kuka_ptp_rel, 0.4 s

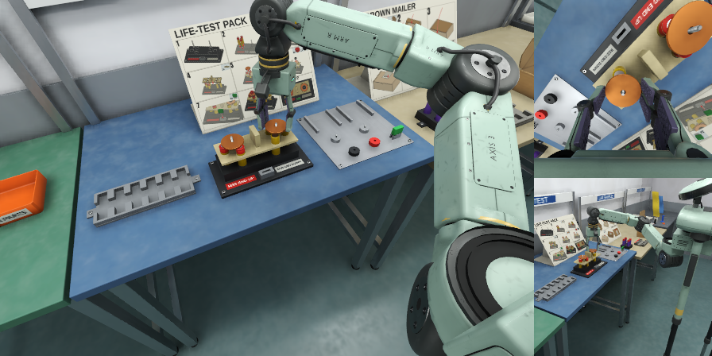R joints 46 107 -78 91 -72 101 -87, 747 14 113, 0 0 -100, 70 71 0, 56. Torso joints 600. Base. Camera 236 232 517, 63 -22 -74, -39 -92 -5

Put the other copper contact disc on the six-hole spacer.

PTP_REL {A1 0.12, A2 -0.33, A3 -0.32, A4 0.42, A5 -0.28, A6 -0.41, A7 0.13}
GRIP(48.7)
